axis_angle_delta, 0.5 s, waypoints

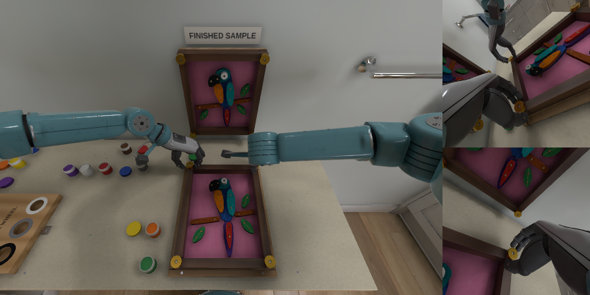R 524 -115 61, 0 0 -100, 93 -36 0, 30, tips 15 24 124, 24 69 125, 6 69 126. L 523 107 62, 0 1 -100, -24 97 1, 30, tips 15 -24 124, 24 -69 125, 7 -69 125. Base. Head 0 49. Camera 164 0 554, 66 0 -75, 0 -100 0

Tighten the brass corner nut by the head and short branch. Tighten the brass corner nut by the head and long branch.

right position: 0.0 0.0 0.1; rotation: 0.00 0.00 1.00 33.3; gripper: 3.0; thumb: 0.0 0.0 0.0; index: 0.0 0.0 0.0; middle: 0.0 0.0 0.0
left position: -0.1 -0.1 0.0; rotation: 0.00 0.00 1.00 33.6; gripper: 3.0; thumb: 0.0 0.1 -0.1; index: 0.0 0.1 0.0; middle: 0.0 0.0 0.0
base: 0.0 0.0 0.0
head: -0.1 0.0
